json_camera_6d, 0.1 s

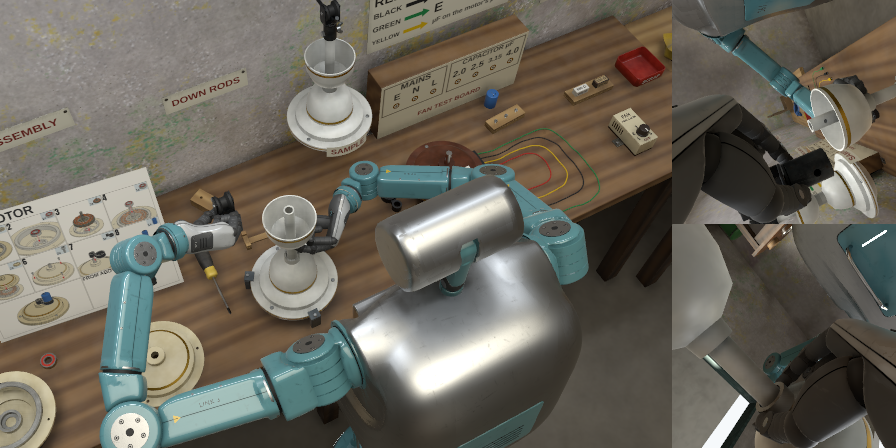R -89 27 1615, -94 16 -30, 31 80 -52, 16, tips 15 25 124, 15 68 125, 6 45 62. L -209 -18 1439, 9 -49 87, -99 -10 5, 11, tips 16 -29 124, 16 -65 125, 7 -45 63. Base. Camera 2452, 1 -53 -84
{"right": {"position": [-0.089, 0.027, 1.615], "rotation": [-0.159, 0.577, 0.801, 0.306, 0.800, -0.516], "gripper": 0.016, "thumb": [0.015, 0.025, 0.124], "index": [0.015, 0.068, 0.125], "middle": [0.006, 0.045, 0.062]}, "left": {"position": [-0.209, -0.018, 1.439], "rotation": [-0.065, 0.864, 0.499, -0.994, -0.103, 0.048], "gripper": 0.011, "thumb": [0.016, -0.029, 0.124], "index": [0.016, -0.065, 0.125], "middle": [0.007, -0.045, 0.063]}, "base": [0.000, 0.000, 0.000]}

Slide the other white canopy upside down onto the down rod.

{"right": {"position": [-0.089, 0.048, 1.648], "rotation": [-0.156, 0.575, 0.803, 0.304, 0.801, -0.515], "gripper": 0.001, "thumb": [0.016, 0.041, 0.120], "index": [0.018, 0.052, 0.121], "middle": [0.006, 0.045, 0.062]}, "left": {"position": [-0.209, -0.018, 1.438], "rotation": [-0.065, 0.864, 0.499, -0.994, -0.103, 0.048], "gripper": 0.000, "thumb": [0.016, -0.045, 0.119], "index": [0.018, -0.048, 0.120], "middle": [0.007, -0.045, 0.063]}, "base": [0.000, 0.000, 0.000]}
